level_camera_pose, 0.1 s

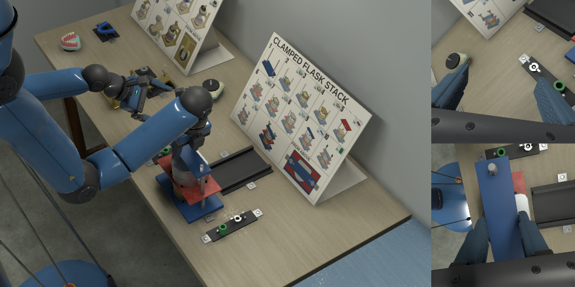R -90 1178 1139, -17 95 27, 85 0 52, 44. L -163 1217 1345, 74 64 21, -21 52 -83, 94. Base. Camera 2174, -1 71 70, 100 1 0
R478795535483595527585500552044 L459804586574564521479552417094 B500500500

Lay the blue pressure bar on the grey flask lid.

R478795535484595527585500552033
